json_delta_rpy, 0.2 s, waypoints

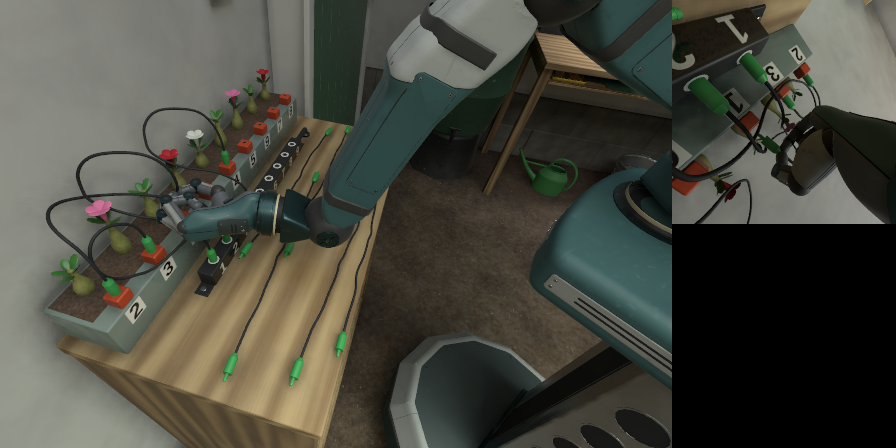R 545 510 997, 97 21 14, -21 98 1, 0, tips 17 38 107, 19 51 108, 7 45 63. Base. Camera 112 580 1335, 50 -47 -72, -64 -77 6

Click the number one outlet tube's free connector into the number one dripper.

{"arm": {"position": {"x": 2.3, "y": 0.7, "z": -0.1}, "rotation": {"roll": -2.1, "pitch": 2.8, "yaw": -0.1}, "thumb": {"thumb_x": 0.9, "thumb_y": 7.6, "thumb_z": -4.2}, "index": {"index_x": 1.0, "index_y": -7.1, "index_z": -4.3}, "middle": {"middle_x": 0.0, "middle_y": -0.7, "middle_z": 0.7}}, "base": {"forward": -0.1, "left": 0.0, "turn_left": 0.0}}
